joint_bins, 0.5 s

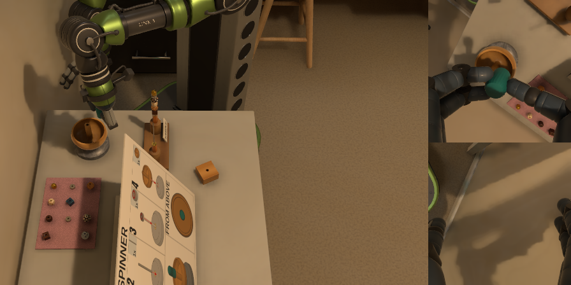R joints -14 -13 56 10 -52 14, 288 -172 661, 49 0 -87, 86 -15 49, 126, tips 0 -75 146, 12 74 147, -12 74 147. L joints -16 1 96 -27 -98 -93, 455 134 934, -8 -21 -97, 25 94 -22, 12, tips 0 14 128, 12 -15 130, -12 -15 130. Torso joints 797. Base. Camera 900 814 1961, -46 -34 -82, -67 74 6

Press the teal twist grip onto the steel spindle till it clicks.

128 128 128 128 128 128 255 128 128 128 128 128 128 128 128 128 121 135 113 128 135 137 0 128 128 128 128 128 128 128 128 128 128 128 128 128
